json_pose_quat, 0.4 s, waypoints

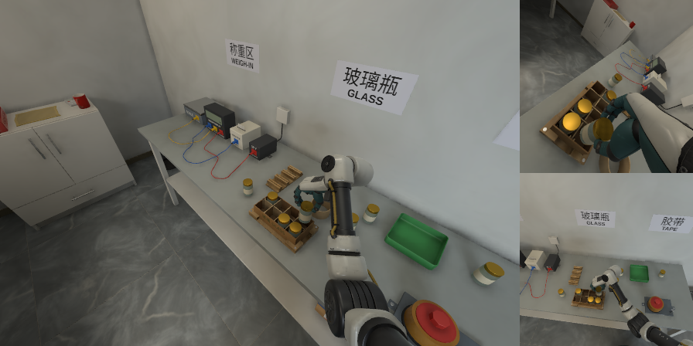R 584 -121 147, 0 0 -100, 57 83 0, 37, tips 16 19 124, 24 72 125, 7 71 125, -10 42 56, -22 42 51. Base. Camera 89 3 705, 76 6 -65, 7 -100 0
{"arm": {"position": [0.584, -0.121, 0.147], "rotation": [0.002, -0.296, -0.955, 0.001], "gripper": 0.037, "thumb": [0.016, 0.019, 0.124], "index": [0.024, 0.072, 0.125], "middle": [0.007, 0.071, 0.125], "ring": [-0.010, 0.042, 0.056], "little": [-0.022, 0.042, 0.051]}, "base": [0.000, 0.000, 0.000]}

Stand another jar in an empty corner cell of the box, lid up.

{"arm": {"position": [0.583, -0.120, 0.131], "rotation": [-0.016, -0.296, -0.955, 0.000], "gripper": 0.022, "thumb": [0.017, 0.037, 0.121], "index": [0.023, 0.063, 0.123], "middle": [0.006, 0.063, 0.123], "ring": [-0.010, 0.041, 0.057], "little": [-0.021, 0.041, 0.052]}}
